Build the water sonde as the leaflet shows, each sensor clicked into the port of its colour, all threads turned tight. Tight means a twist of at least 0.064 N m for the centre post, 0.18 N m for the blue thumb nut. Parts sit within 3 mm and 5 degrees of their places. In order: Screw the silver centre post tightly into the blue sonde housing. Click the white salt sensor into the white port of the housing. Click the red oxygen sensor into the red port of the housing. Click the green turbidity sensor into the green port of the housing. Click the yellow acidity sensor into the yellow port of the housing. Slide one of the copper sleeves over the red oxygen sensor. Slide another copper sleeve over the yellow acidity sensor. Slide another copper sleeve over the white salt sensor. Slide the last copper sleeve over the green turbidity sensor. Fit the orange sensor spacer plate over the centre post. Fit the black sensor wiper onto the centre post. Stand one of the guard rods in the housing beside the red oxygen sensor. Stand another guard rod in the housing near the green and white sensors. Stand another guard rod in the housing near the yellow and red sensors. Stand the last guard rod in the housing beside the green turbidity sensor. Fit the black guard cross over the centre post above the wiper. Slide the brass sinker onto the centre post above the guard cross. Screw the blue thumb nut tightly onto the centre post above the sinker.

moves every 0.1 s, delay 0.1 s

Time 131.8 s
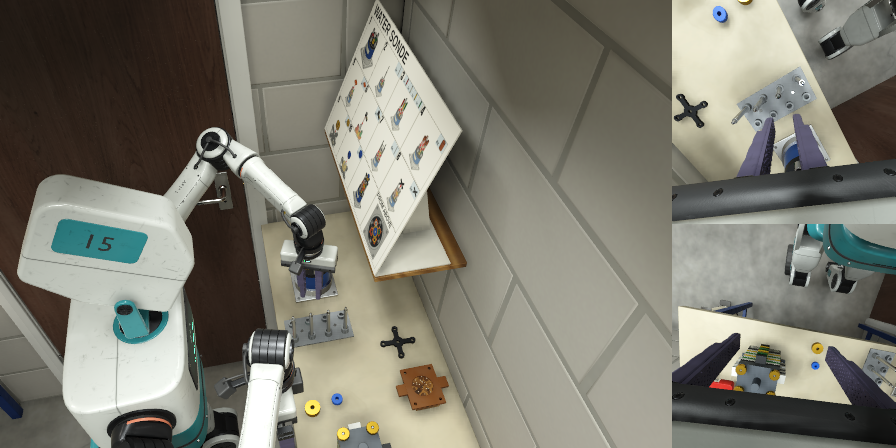C546 R477753358500600500475500597128e468698284 L487780448500600501402499519028e435700500

L500513484499503500500e509500492
L500509492
L500503497499501500500
hold
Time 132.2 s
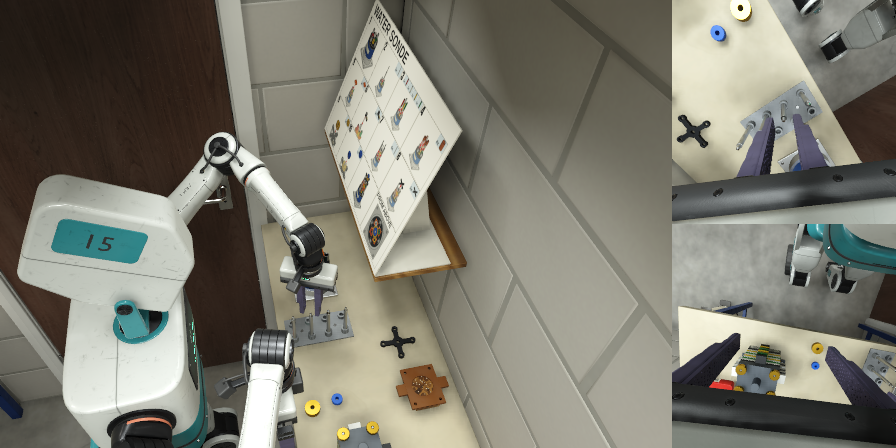C546 R477753358500600500475500597128e468698284 L487784444500600500403500523028e438700497

hold
L500512501
L501524501
L501525501
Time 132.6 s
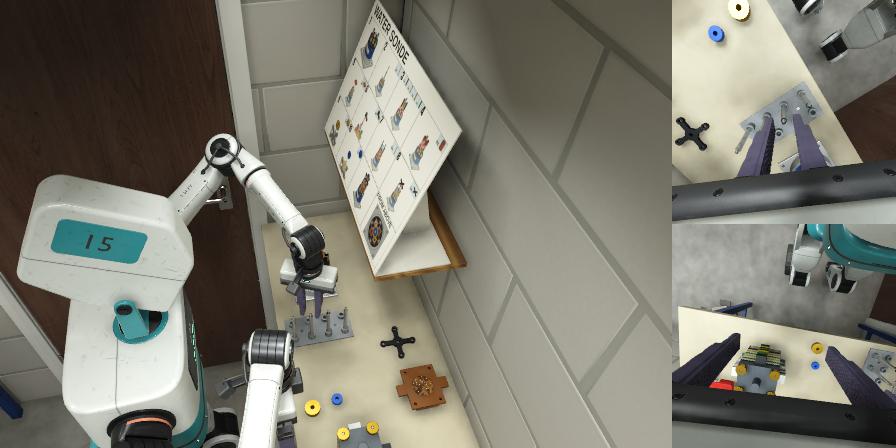C546 R477753358500600500475500597128e468698284 L487790444499600500403499523028e439703498

L500519500
L499510500
hold
hold
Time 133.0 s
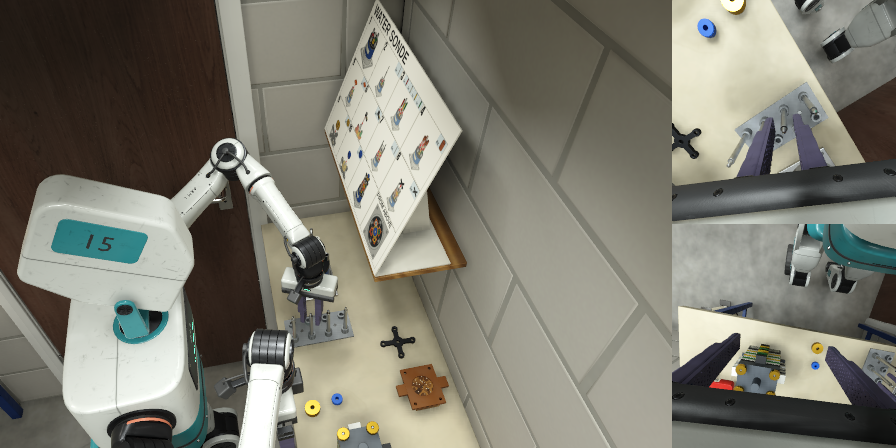C546 R477753358500600500475500597128e468698284 L487795444499600500403500523028e440705498

L500500500500500500472
hold
hold
hold
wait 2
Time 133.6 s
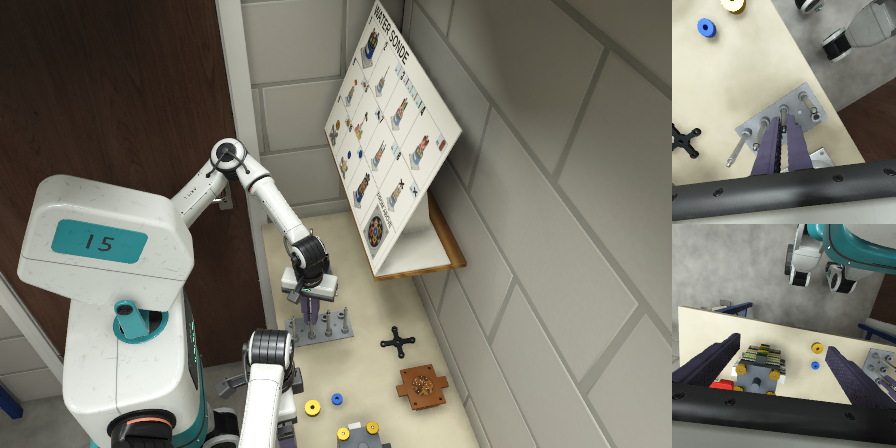C546 R477753358500600500475500597128e468698284 L487795444500600500403500523009e440705498

hold
hold
L500487500
L500474502
L499466511
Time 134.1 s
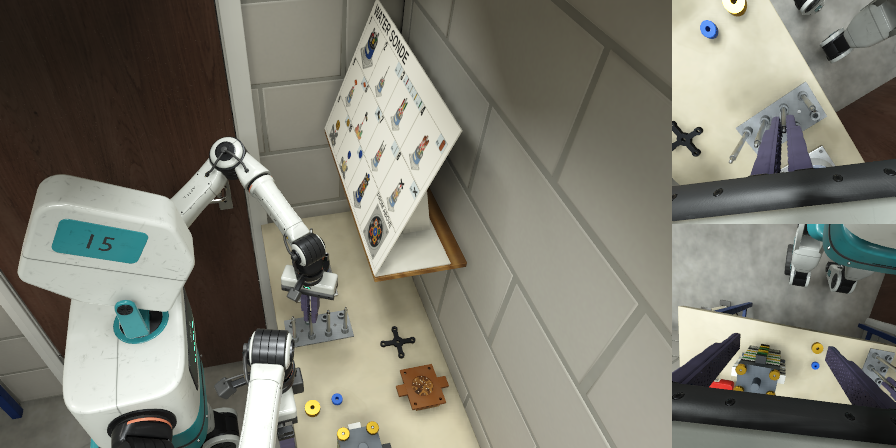C546 R477753358500600500475500597128e469698284 L487789444500600500403500523009e439703498

L497463522e478487510
L494463530
L492465535501499500500
L491468537501494500500
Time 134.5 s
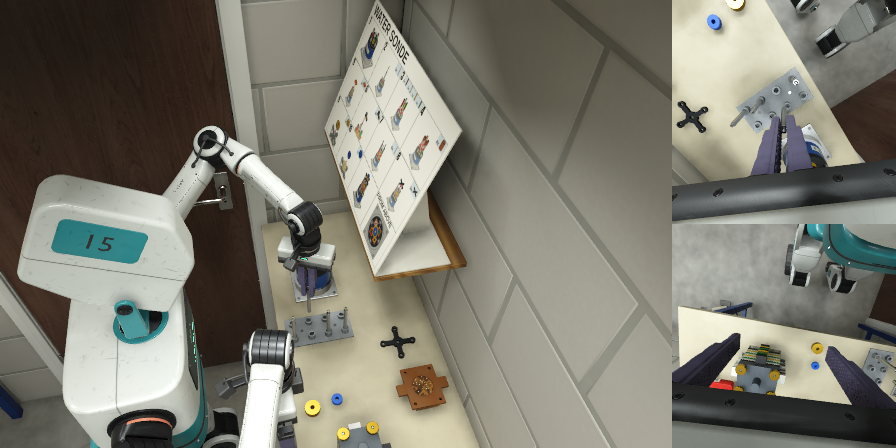C546 R477753358500600500475500597128e468699284 L485773457500600500402500522009e427699505

L490469537500487500500
L487469537500480500500
L485470537501475501500e472495509
L485470537501472501500e474494506
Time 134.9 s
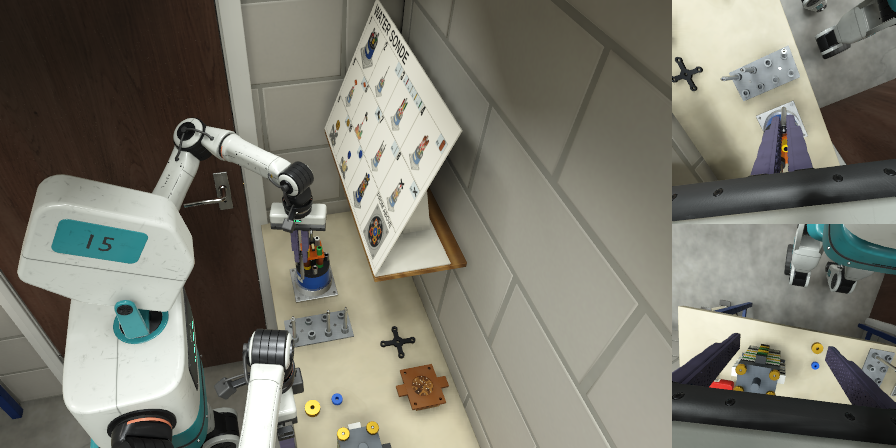C546 R477753358500600500475500597128e468699284 L479759473500600499400500494009e415698511

L489471537501472500500
L500476540501475500500
L511484542501480501500
L517496539501489501500
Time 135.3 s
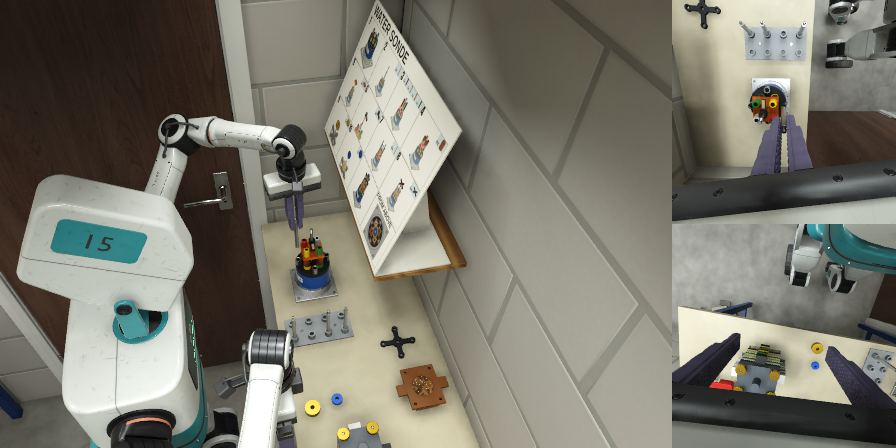C546 R477753358500600500475500597128e468699284 L479749491500600499410499457009e409698512

L519508532501497500500
L514521520e506506502
L507528509e501508504
L503525503e498508505
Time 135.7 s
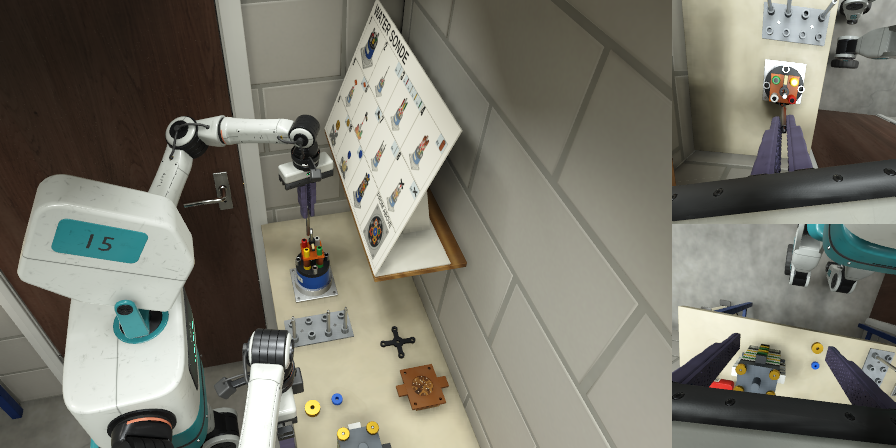C546 R477753358500600500475500597128e468698284 L485756500499600500411499455009e412701513

L501517501
L500509500
hold
hold
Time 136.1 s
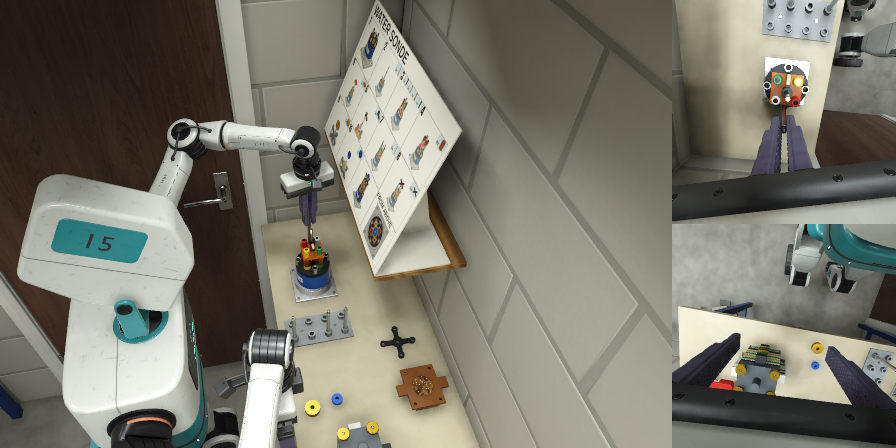C546 R477753358500600500475500597128e469698284 L485761501500600500411500455009e412703514

hold
L499507500
L499514500
L500516500
L500513500
